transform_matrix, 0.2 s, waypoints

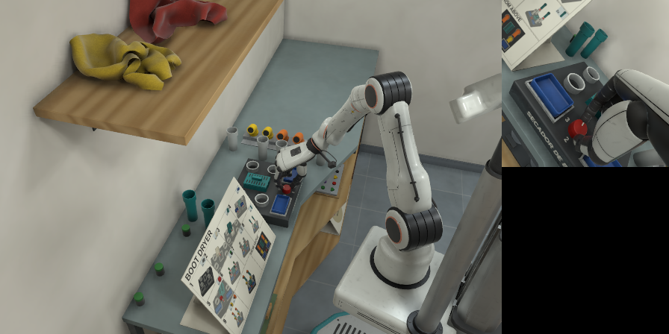R 558 -213 76, 10 1 -99, 78 62 8, 11, tips 19 44 175, 22 89 177, 10 64 89, -15 61 79, -31 59 72. Base. Camera -11 868 1283, 42 -61 -67, -84 -55 -2
matrix: -0.617 0.780 0.103 0.558 0.785 0.619 0.006 -0.213 -0.059 0.084 -0.995 0.076; gripper: 0.011; thumb: 0.019 0.044 0.175; index: 0.022 0.089 0.177; middle: 0.010 0.064 0.089; ring: -0.015 0.061 0.079; little: -0.031 0.059 0.072
base: 0.000 0.000 0.000

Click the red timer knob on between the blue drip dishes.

matrix: -0.560 0.822 0.102 0.558 0.826 0.563 -0.001 -0.215 -0.058 0.084 -0.995 0.080; gripper: 0.000; thumb: 0.025 0.078 0.163; index: 0.027 0.056 0.164; middle: 0.010 0.065 0.089; ring: -0.015 0.062 0.079
